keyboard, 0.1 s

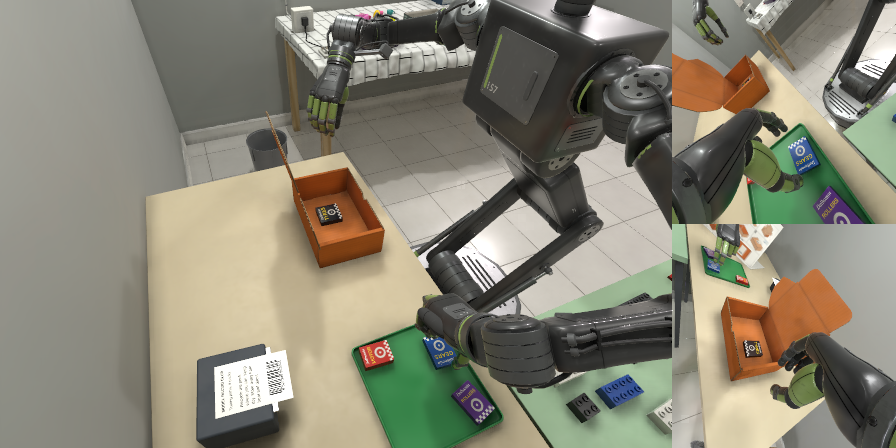R -4 461 764, -5 99 -13, -37 -14 -92, 30, tips 15 24 125, 21 69 125, 4 69 126, -12 70 122, -27 72 109. L 190 570 268, 0 100 0, 26 0 -96, 72, tips 15 -3 124, 24 -90 125, 6 -91 125, -10 -40 66, -22 -39 59. Base. Camera 1415, 0 73 69, 100 -1 0

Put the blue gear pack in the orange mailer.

R> x1 L> d1 f11
